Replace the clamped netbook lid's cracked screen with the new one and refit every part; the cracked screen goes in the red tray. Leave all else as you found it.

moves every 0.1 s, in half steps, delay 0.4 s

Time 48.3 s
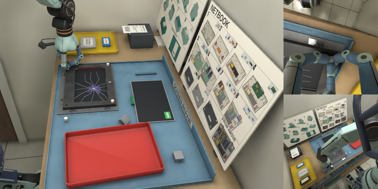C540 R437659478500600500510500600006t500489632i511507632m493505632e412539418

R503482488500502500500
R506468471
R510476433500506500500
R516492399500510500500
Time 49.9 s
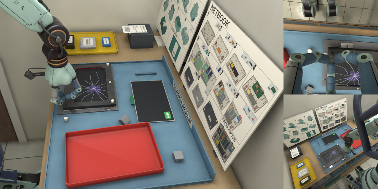C540 R446653415499600501529499596006t500489631i511507632m493505632e397526386

R504546480497502499500
R501530493
R500516500
hold
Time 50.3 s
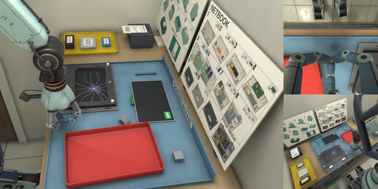C540 R448658395499600501535500594006t500489631i511507632m493505632e396526385

R500504500
hold
Rt500518484i475484473m524486474
R500502500t500507496i489493493m510494493
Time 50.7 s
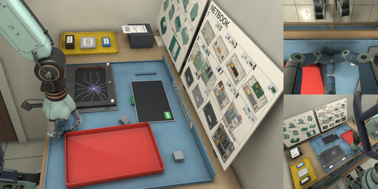C540 R449663393500600500535500594006t500489631i511507632m493505632e403528386

Rt500499500i501500500m499500500
R500502500t500497500i502501500m498501500
hold
Rm499501500
R501500502
hold
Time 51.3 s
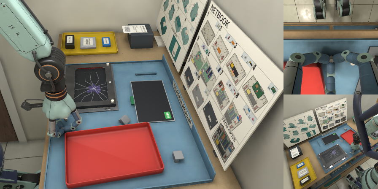C540 R449663393500600500535500594007t500489632i512507632m492505632e403527386

hold
hold
Rt500497500i503502500m495503500
hold
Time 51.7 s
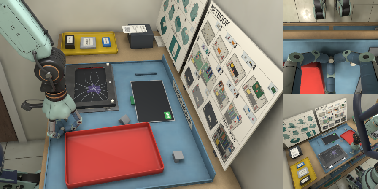C540 R449663393500600500535500594011t500486632i513508632m491506632e403528386

Rt500497501i501500501
hold
Rm499500501
hold
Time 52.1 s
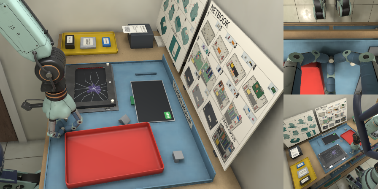C540 R449663393500600500535500594013t500486632i514508632m490507632e403528386

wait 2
R500486500
R502464504500498500500
R508454527500492500500
R518458567500484500500
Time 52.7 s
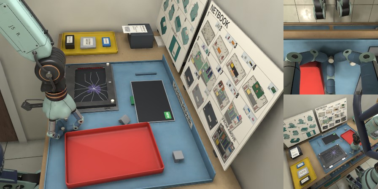C540 R449663393500600500535500594019t500483633i515509633m485509633e403528386

R530472599500476500500
R535490614501472502500
R535500621501472502500
R534502623503470501500
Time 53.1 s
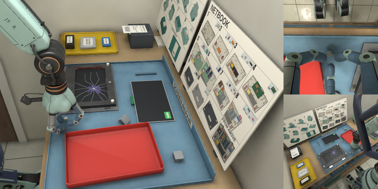C540 R450657396500600500533500595019t500483633i515509633m485509633e398526385

R534502623502470499500
R535502621502470499500
R535502621503470501500
R535502621503470501500
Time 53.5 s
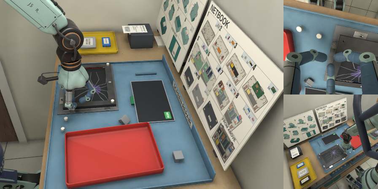C540 R457653418499600499514501599019t500483633i515509633m485509633e405528390

R535502621502470499500
R535502621502470499500
R535502619502472499500
R534502617502472499500
